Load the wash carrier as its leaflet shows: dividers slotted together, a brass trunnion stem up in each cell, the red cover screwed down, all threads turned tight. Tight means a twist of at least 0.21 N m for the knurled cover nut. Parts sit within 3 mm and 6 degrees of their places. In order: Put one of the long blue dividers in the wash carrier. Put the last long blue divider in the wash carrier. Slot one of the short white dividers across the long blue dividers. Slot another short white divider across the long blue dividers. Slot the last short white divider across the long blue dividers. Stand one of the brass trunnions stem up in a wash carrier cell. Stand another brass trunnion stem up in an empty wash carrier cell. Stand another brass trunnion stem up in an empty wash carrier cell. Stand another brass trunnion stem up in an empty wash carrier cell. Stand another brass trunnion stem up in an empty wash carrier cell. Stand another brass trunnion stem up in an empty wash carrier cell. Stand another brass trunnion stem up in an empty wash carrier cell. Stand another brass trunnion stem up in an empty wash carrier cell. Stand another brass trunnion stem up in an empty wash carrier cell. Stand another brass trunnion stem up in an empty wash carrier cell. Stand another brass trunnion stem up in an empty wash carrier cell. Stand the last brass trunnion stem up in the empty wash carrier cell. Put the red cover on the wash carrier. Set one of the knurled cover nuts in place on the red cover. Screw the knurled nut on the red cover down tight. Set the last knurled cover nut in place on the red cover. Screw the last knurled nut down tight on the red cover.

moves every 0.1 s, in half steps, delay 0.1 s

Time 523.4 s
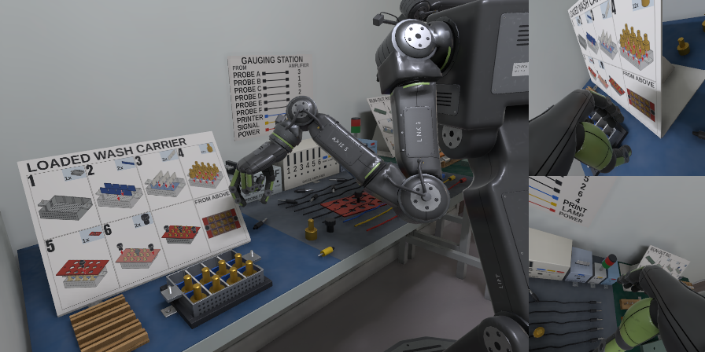C517 R603510541501600499485501599096t515488623i521606624m504606625r487607622l472604602e683465531 L491568437492600498596509527035t515478624i524429625m506428625r490460566l478461560e571566409

L507482603499484498500
L490480600500484497500
L478480594502482499500e436510618
L466478590500482500500e459504646
L456478590500482500500e471492653
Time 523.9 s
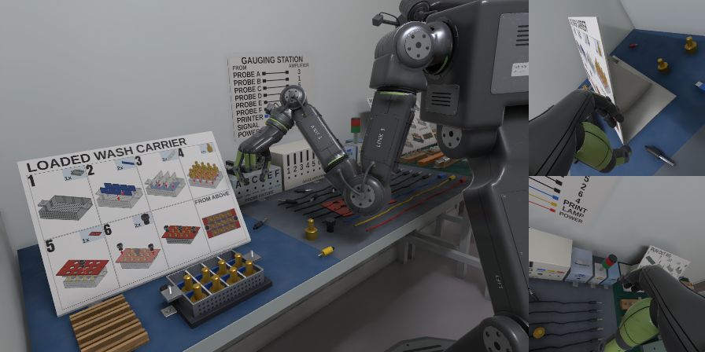C517 R603510541501600499485501599096t515488623i521606624m504606625r487607622l472604602e683465531 L487563464493600496590508543035t515478624i524429625m506428625r490460566l478461560e554569439

L446478587500482500500e477478648
L442480580500482500500e484464641
L435484575500482500500e487452631
L428488568501484502500e486442620
L418498553501484502500e474440592
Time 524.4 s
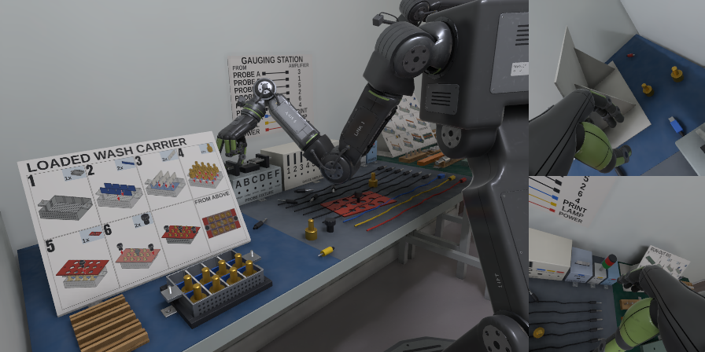C517 R603511541501600499485501599096t515488623i521606624m504606625r487607622l472604602e683465531 L469559486495600495581507558034t515478624i524429625m506428625r490460566l478461560e548558476

L410510536501482502500
L409524506501482502500
L411536477501482502500
L418542457501482502500
L426546447502482503500
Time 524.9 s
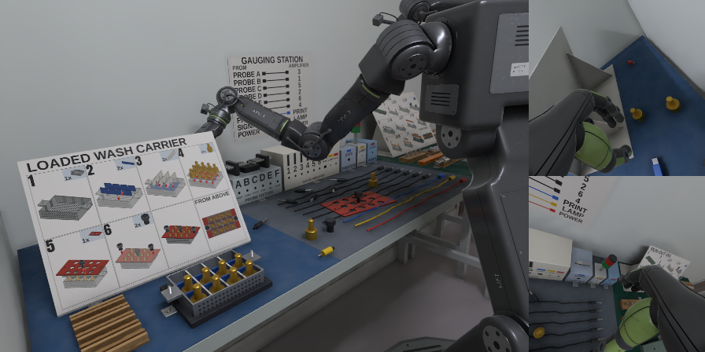C517 R603510541501600499485501599096t515488623i521606624m504606625r487607622l472604602e683465531 L444566486497600494570507571034t515478624i524429625m506428625r490460566l478461560e532546481

L430548446502482503500
L441548451501484502500
L461548466501488502500
L482544481
L496528491501498502500
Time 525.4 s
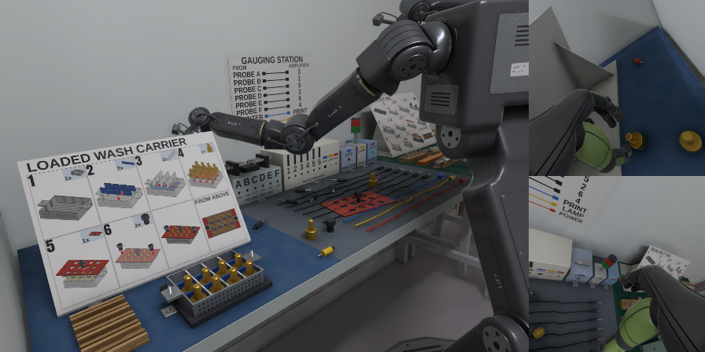C517 R603510541501600499485501599096t515488623i521606624m504606625r487607622l472604602e683465531 L431579476497600494561507579034t515478624i524429625m506428625r490460566l478461560e522540475

hold
hold
hold
hold
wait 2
L502498496
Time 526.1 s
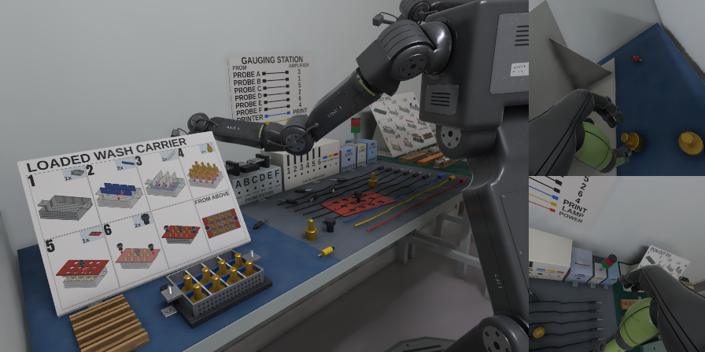C517 R603511541501600499485501599096t515488623i521606624m504606625r487607622l472604602e683465531 L431581475496600494560507579034t515478624i524429625m506428625r490460566l478461560e522541474

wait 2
L503496498
hold
L506502498t500496500i500503500m500505500
L508514497
L508524497503498500500i500503500m500505500
L505528497t500497500i500503500
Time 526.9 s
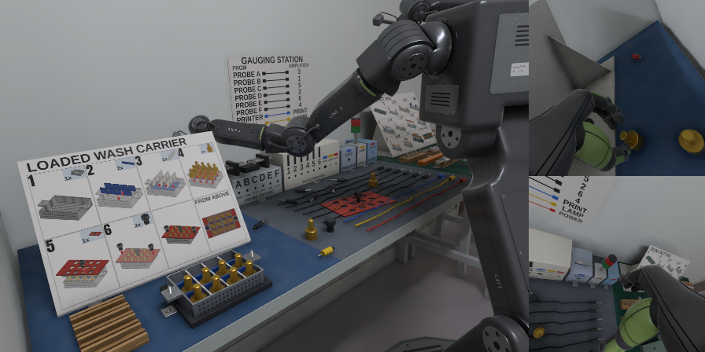C517 R603510541501600499485501599096t515488623i521606624m504606625r487607622l472604602e683465531 L431583475496600495560506580028t515475624i524431625m506433625r490460566l478461560e523542474

L503520498i499500500
L502508499t501488497i499505499m500506498r500500498l501499498
Lt500498499i500501500m500502499r500499500l501500500
Lt501489497i500506499m500506498r500500498l501500498
Lt502485495i499508498m499508497r500500497l500500497
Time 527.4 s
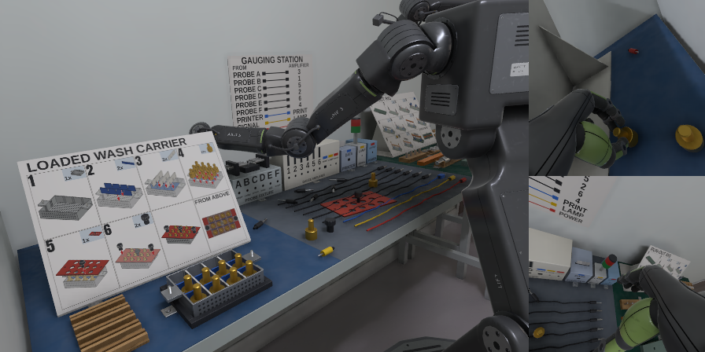C517 R603510541501600499485501599096t515488623i521606624m504606625r487607622l472604602e683465531 L431588475496600495560506580016t515467622i523435624m506437624r490460565l479461559e523542473

Lt501486496i499507498r500500497l501500497
L503496498t499510504i501496502m500495502r500500502l500500502
L503494498t498515504i501494502m501493502r500500502l500500502
Lt498516503i501493502m501493502r500500502l500500502
Lt499506501i500498501m500497501r500500501l500500501
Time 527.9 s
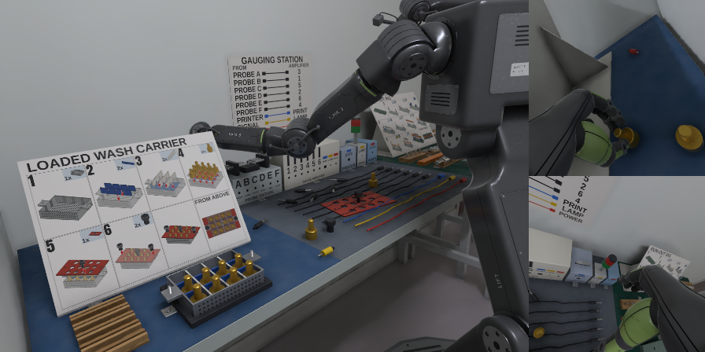C517 R603510541501600499485501599096t515488623i521606624m504606625r487607622l472604602e683465531 L431587475496600496560506580025t515473625i524434625m507433625r490460565l479461559e523542473

Lt500499500m500501500
Li500501500
Lt500492500i500507500m500505500
Lm500505500
Lt500494500i500507500m500505500
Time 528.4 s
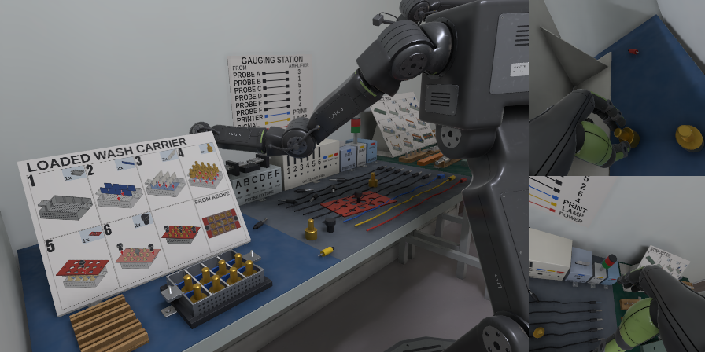C517 R603510541501600499485501599096t515488623i521606624m504606625r487607622l472604602e683465531 L431587475496600496560506580016t515469625i524438626m506437626r490460566l479461559e523542473

Lt500494499i500505499m500506499
Lt500498499i500503499m500501499
Lt501494498i499504499m500503499r500500499l500500499
Lt501489496i499506498m499504498r500500497l501500497
Lm499505498
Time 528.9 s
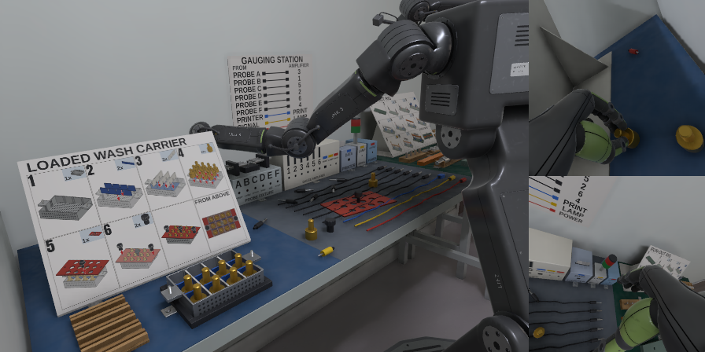C517 R603510541501600499485501599096t515488623i521606624m504606625r487607622l472604602e683465531 L431587475496600496560506580007t515464624i524443625m506440625r490460565l479461558e523542473

L503494498m500505498r500500497
L503476498i499505498m500506497r500500497l501500497
L504454499t501491497
L510434503500506500500r500500497
L517422510498512501500t501489497r500500497l500500498
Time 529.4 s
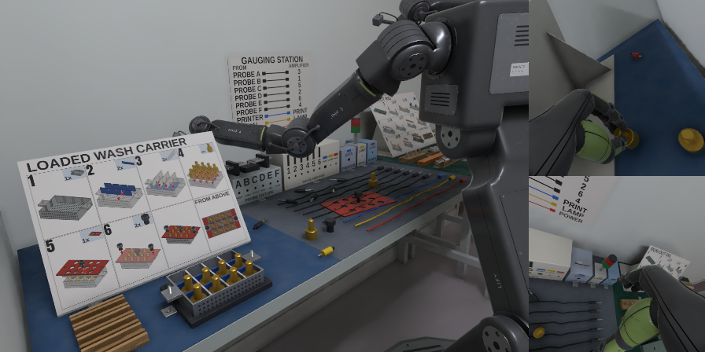C517 R603510541501600499485501599096t515488623i521606624m504606625r487607622l472604602e683465531 L432579476496600496561506579005t515463623i524445625m506441625r491460560l480461554e524542475

L540428526498518501500t501488496i499506498m500507497
L563446541500520500500t501486495r500499498l500499498
L577468551500522500500i498507498m500508497
L583484552500522500500r499499499l500499499
L591494536499522498500r499499499l500499499
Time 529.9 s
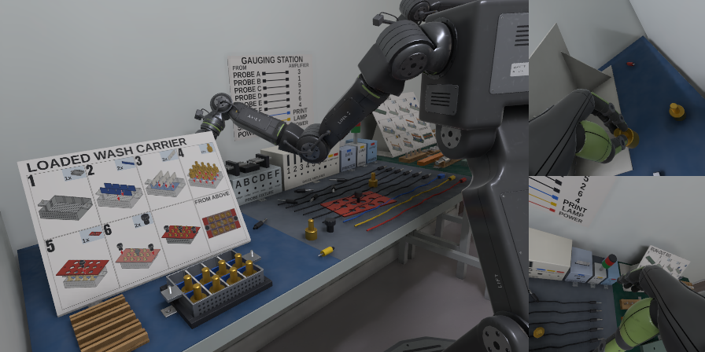C517 R603511541501600499485501599096t515488623i521606624m504606625r487607622l472604602e683465531 L446568486494600496574507567004t515462623i524445625m506441625r491459558l479460552e533548479

L597498512500520497500
L596500484502520499500
L590500458500522500500m499509496r500499499l500499499
L581500438499522498500
L573500427499520498500
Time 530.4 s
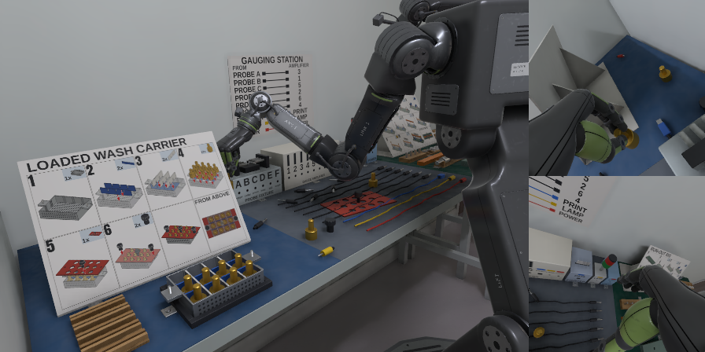C517 R603510541501600499485501599096t515488623i521606624m504606625r487607622l472604602e683465531 L473568482494600497587507549004t515462623i523445625m506441625r490458556l478458551e558564473

L566500419500520500500
L561500416500522500500e550530428
L555500412499522498500e544526420
L551500410499520498500e533522398
L541500405500520500500e524518378
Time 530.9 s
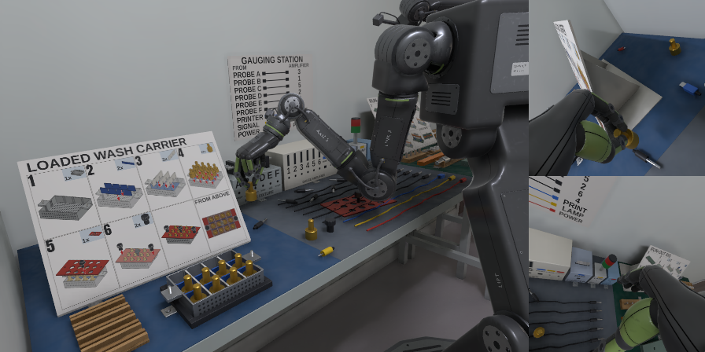C517 R603510541501600499485501599096t515488623i521606624m504606625r487607622l472604602e683465531 L489569460493600498595507530004t515462623i523445625m505441625r490458556l478458551e572572451

L530498400500522500500e516506356
L515496399502522499500e512490357
L499494401502520499500e511482387
L479494405500520500500
L463494409500522500500
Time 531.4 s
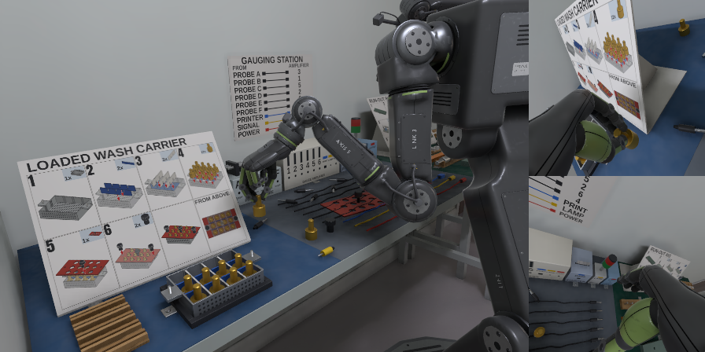C517 R603510541501600499485501599096t515488623i521606624m504606625r487607622l472604602e683465531 L492569435493600500599507513004t515462623i523445625m505441625r490458556l478458551e576570422

L452492411500522500500
L449494414501520502500e469480453
L453506423501520502500e476484466
L461520434501518502500e485484469
L476532458498512501500t500487495r500499500
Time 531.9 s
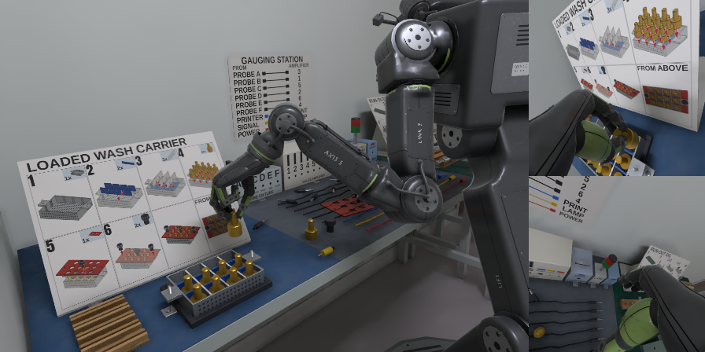C517 R603510541501600499485501599096t515488623i521606624m504606625r487607622l472604602e683465531 L478571411494600502599507491004t515462623i523445625m505441625r490458556l478458551e569564405

L491538484498506501500
L502526499
L504508502
hold
hold
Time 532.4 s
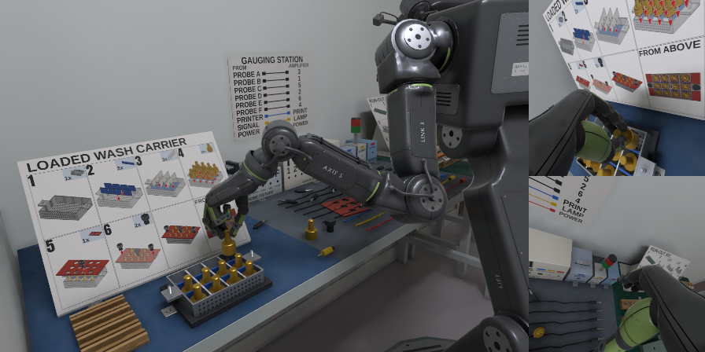C517 R603510541501600499485501599096t515488623i521606624m504606625r487607622l472604602e683465531 L477577409493600501599507488004t514462623i523445625m505441625r490457556l478458551e571564405

hold
hold
hold
L501498502
hold
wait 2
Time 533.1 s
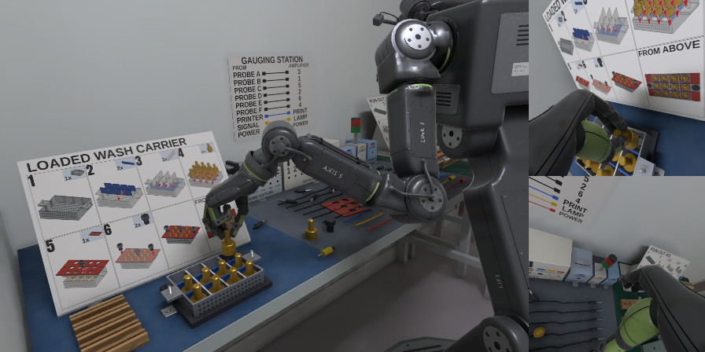C517 R603510541501600499485501599096t515488623i521606624m504606625r487607622l472604602e683465531 L477577409493600501599507488004t514462623i523445625m505441625r490457556l478458551e571564405

L499500498504502502500
L499506498507502503500
L502514499
L500520500
L501524502
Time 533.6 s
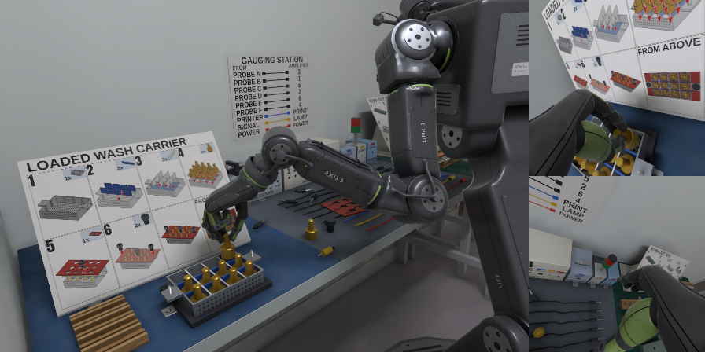C517 R603510541501600499485501599096t515488623i521606624m504606625r487607622l472604602e683465531 L476580409492600505599508488004t514462623i523445625m505441625r490457556l478458551e572565406

L503526500
L502526499
L502524499
L503512500
hold
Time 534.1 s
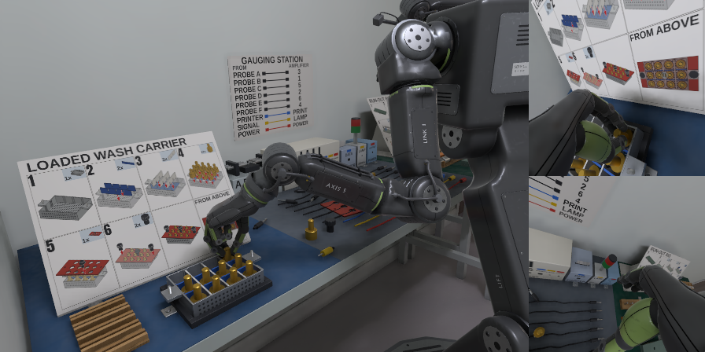C517 R603510541501600499485501599096t515488623i521606624m504606625r487607622l472604602e683465531 L476587409492600505599508488004t514462623i523446625m505441625r490457556l478458551e574566408

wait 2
L502500499t500494498i499503499m500505498
Lt500501500i500499500m500501500
Lt500502500i500498500m500498500
L502496499t500504500i500496500m500496500
L503478500t500510500i501487500m500489500r500501502l500501501
L504456502t500513501i501482500m500485500r500501504l500502505
L506440515t501510501i500487500m501492500l500501504
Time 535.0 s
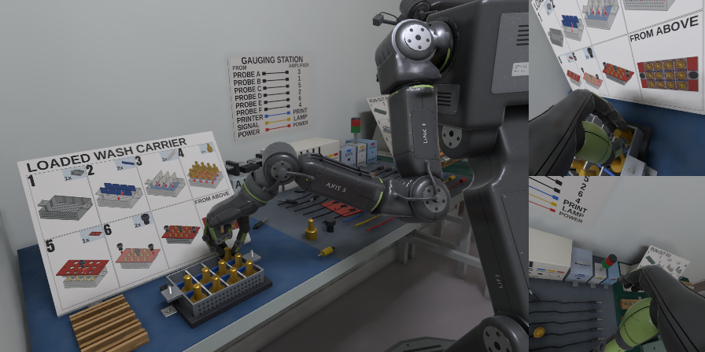C517 R603510541501600499485501599096t515488623i521606624m504606625r487607622l472604602e683465531 L476584409492600504599508488020t514470624i524437625m505434625r490458557l478459551e573565407

L513436535500498500500i500495500r500501506l501502504e479502505
L521454564r500501505l501501504
L526478589500498500500r500501505l501501504
L531492600r500500502
L533496602500498500500r500500502
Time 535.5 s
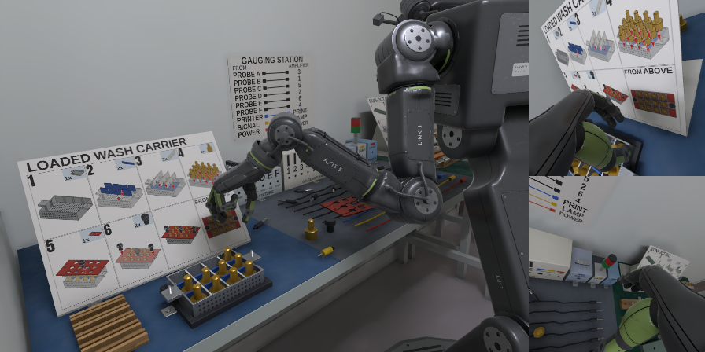C517 R603510541501600499485501599096t515488623i521606624m504606625r487607622l472604602e683465531 L481573425492600504599509489034t515478624i524428625m506428625r490460565l479461558e572568414

L533498599499496498500l500500501
L531498600
L531498600500498500500
L529498600500498500500
L521498600500498500500
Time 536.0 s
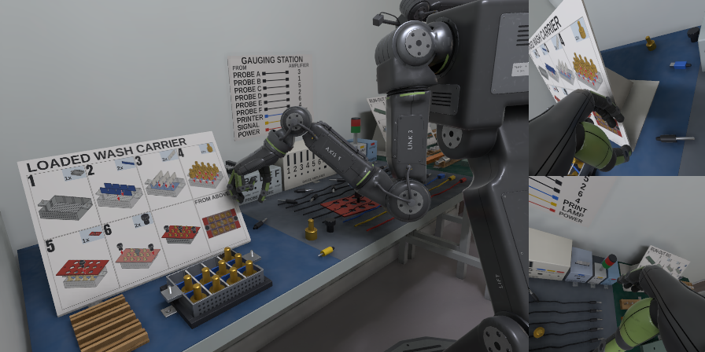C517 R603510541501600499485501599096t515488623i521606624m504606625r487607622l472604602e683465531 L489573453492600503599508492034t515478624i524428625m506428625r490459566l479461559e574572430

L513498601
L491498599500498500500
L467498592500496500500
L442498578
L425496560500498500500
